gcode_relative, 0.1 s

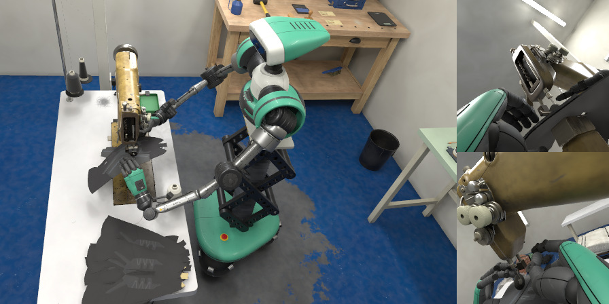R 534 90 222, 9 97 -24, 95 -2 30, 0, tips 32 78 94, 29 110 122, 5 40 64, -10 37 59, -22 37 55. L 590 199 190, 48 -86 -16, -8 15 -99, 35, tips 15 -22 124, 21 -72 126, 4 -72 125, -12 -72 122, -28 -74 109. Base. Camera 540 1250 1367, -22 -67 -71, -98 15 16

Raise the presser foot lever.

T1 G91 G1 X7.7 Y2.2 Z-1.8 A1.9 B-2.0 C2.7 S0.0
